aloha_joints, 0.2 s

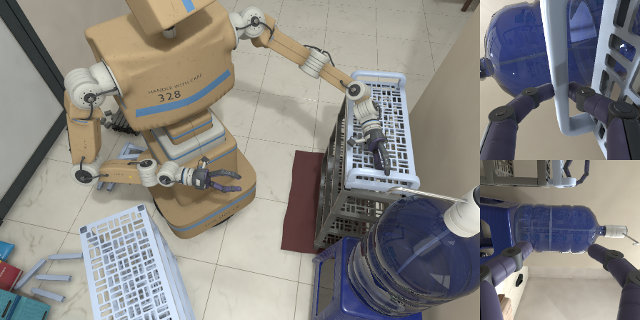R joints 16 28 -56 112 10 -5 20, 420 -2 665, 67 74 0, 0 0 100, 60, tips 0 -38 146, 0 38 146. L joints 46 45 -22 64 -30 15 34, 673 391 722, 88 -45 -15, -6 21 -98, 8, tips 0 13 145, 0 -12 146. Torso joints 234. Camera 872 -267 1588, -47 29 -83, 54 84 -1
[0.809, 0.791, -0.391, 1.117, -0.525, 0.260, 0.600, 0.07, 0.000, 0.013, 0.145, 0.000, -0.012, 0.146, 0.285, 0.488, -0.981, 1.951, 0.172, -0.089, 0.357, 0.47, 0.000, -0.038, 0.146, 0.000, 0.038, 0.146, 0.234]

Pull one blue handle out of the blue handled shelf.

[0.798, 0.793, -0.389, 1.134, -0.511, 0.256, 0.587, 0.00, 0.000, -0.008, 0.134, 0.000, 0.019, 0.128, 0.285, 0.488, -0.981, 1.950, 0.173, -0.089, 0.357, 0.48, 0.000, -0.039, 0.147, 0.000, 0.038, 0.146, 0.234]
